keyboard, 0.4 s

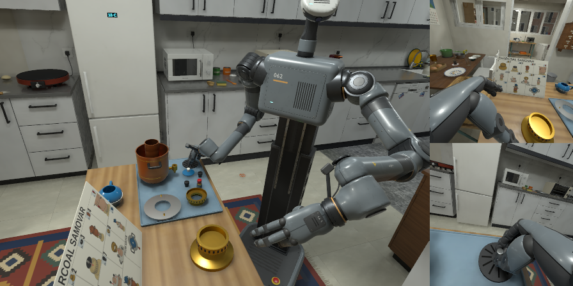R -95 747 1200, -41 91 12, 4 -12 99, 7, tips 16 33 123, 24 58 125, 6 56 124, -13 40 64. L 170 484 477, -39 77 51, 79 0 61, 96, tips 17 13 122, 29 -106 123, 6 -107 125, -13 -41 67. Base. Camera 781, 2 47 88, 100 -5 0

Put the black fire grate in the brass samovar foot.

R> r3 x7 middle 0 -1 1 ring 0 0 -3
